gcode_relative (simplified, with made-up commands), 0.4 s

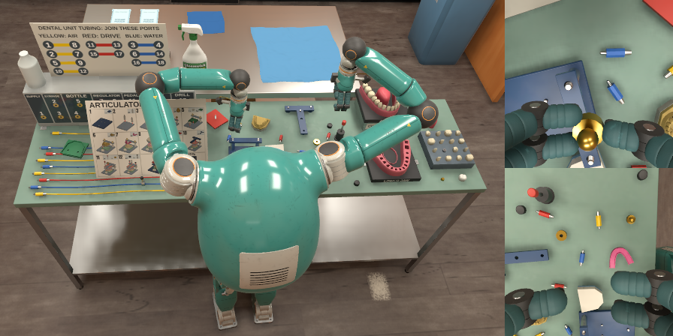R 294 -329 309, 0 0 -100, -99 13 0, 30, tips 0 -24 130, 12 23 130, -12 23 130. L 382 6 135, 0 0 -100, 91 -41 0, 13, tips 0 17 129, 12 -13 131, -12 -14 131. Base. Camera -715 210 1387, 57 -15 -81, -17 -98 6

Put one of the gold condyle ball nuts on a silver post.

T1 G91 G1 X0.0 Y0.0 Z0.0 A0.0 B0.0 C0.0 S29.9
T2 G91 G1 X-5.1 Y6.7 Z-14.1 A0.1 B0.1 C27.6 S0.0
